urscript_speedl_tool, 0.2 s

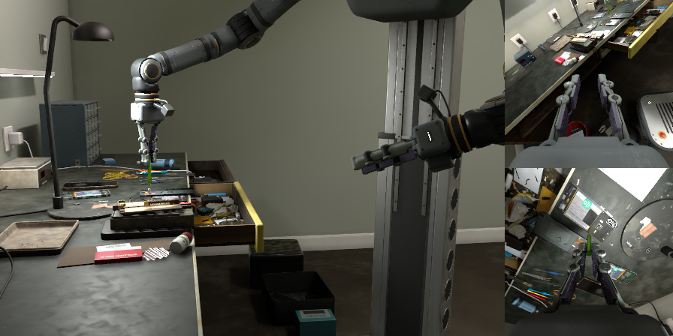R -280 201 1328, -1 100 1, -68 0 -73, 9. L 203 142 864, -83 37 42, 54 31 78, 32. Camera 1081, 0 17 99, 100 0 0

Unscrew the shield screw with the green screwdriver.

speedl(in_tool([0.001, -0.001, -0.002, 0.00, 0.02, 2.07]), a=5) # right
rq_move(255) # right
speedl(in_tool([0.000, 0.000, 0.000, 0.00, 0.00, 0.00]), a=5) # left
rq_move(177) # left
